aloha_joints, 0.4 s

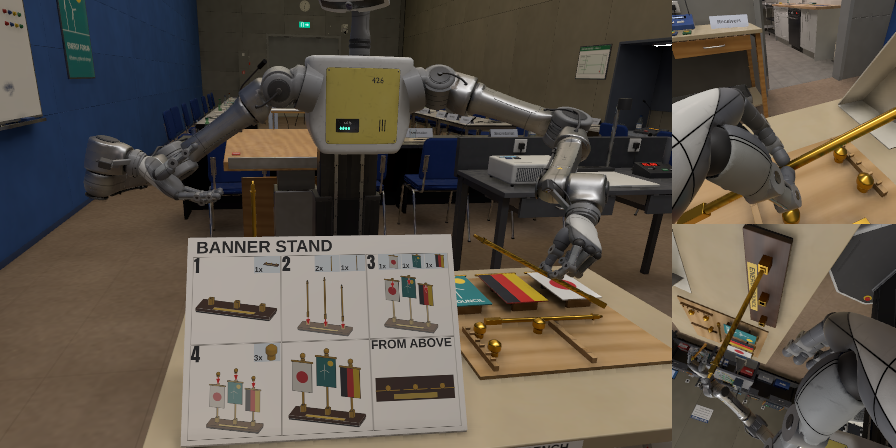R joints -10 53 20 88 -53 100 -76, 407 -427 293, 23 91 33, -10 36 -93, 104, tips 9 -10 133, 25 112 135, 7 113 135, -11 113 131. L joints 45 65 -63 97 68 -19 48, 706 269 132, 4 -56 -83, -99 11 -12, 0, tips 18 -42 122, 19 -60 123, 7 -48 68, -11 -46 60. Torso joints 787. Base. Camera 1482 -293 509, -94 15 -31, 15 99 2
[0.777, 1.130, -1.098, 1.696, 1.193, -0.334, 0.844, 0.00, 0.018, -0.042, 0.122, 0.019, -0.060, 0.123, 0.007, -0.048, 0.068, -0.011, -0.046, 0.060, -0.172, 0.922, 0.353, 1.541, -0.924, 1.752, -1.334, 1.00, 0.009, -0.010, 0.133, 0.025, 0.112, 0.135, 0.007, 0.113, 0.135, -0.011, 0.113, 0.131, 0.787, 0.000, 0.000, 0.000]

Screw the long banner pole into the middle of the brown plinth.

[0.734, 1.101, -1.048, 1.824, 1.646, -0.138, 0.579, 0.00, 0.020, -0.066, 0.109, 0.024, -0.038, 0.109, 0.007, -0.048, 0.068, -0.011, -0.046, 0.060, -0.172, 0.922, 0.353, 1.541, -0.925, 1.752, -1.335, 1.00, 0.009, -0.010, 0.133, 0.025, 0.112, 0.135, 0.007, 0.113, 0.135, -0.011, 0.113, 0.131, 0.788, 0.000, 0.000, 0.000]
